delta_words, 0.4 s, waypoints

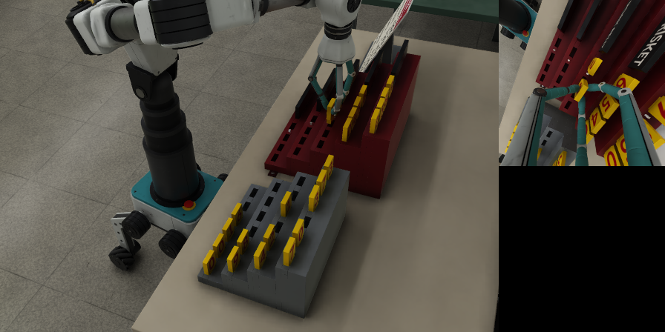R 162 825 1052, 0 100 0, 92 0 -40, 16, tips 0 -11 201, 13 8 199, -14 8 200. Base. Camera 1772, -4 70 72, 100 5 0

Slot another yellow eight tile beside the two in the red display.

R right 3 down 3 away 3 tipaway 0 close 15t500510497i498493498m502493499 B500500500
